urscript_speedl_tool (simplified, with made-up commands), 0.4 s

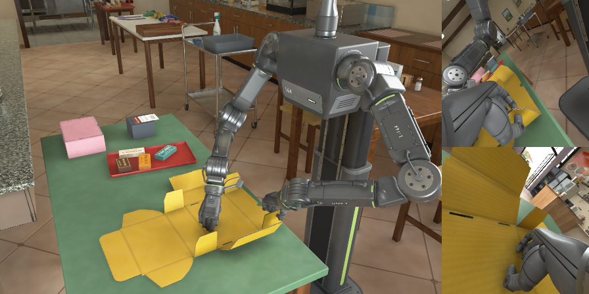R -25 796 952, -1 100 -1, -23 -1 -97, 15, tips 14 20 91, 14 59 92, 5 37 62, -8 34 55, -18 33 50. L 169 747 965, -6 99 12, 48 14 -87, 0, tips 15 -27 91, 17 -39 89, 5 -37 56, -8 -35 51, -17 -33 45. Base. Camera 796, 0 46 89, 100 0 0

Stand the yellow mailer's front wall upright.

right: speedl(in_tool([0.001, 0.000, 0.000, 0.00, 0.00, 0.00]), a=5)
right: rq_move(186)
right: set_thumb([0.000, 0.000, 0.000])
right: set_index([0.000, 0.000, 0.000])
right: set_middle([0.000, 0.000, 0.000])
right: set_ring([0.000, 0.000, 0.000])
right: set_little([0.000, 0.000, 0.000])
left: speedl(in_tool([-0.088, -0.016, -0.034, 0.00, 0.00, 0.00]), a=5)
left: rq_move(255)
left: set_thumb([0.000, 0.000, 0.000])
left: set_index([0.000, 0.003, -0.001])
left: set_middle([0.000, -0.002, -0.004])
left: set_ring([0.000, 0.000, -0.005])
left: set_little([0.000, -0.002, -0.002])
set_base([0.000, 0.000, 0.000])
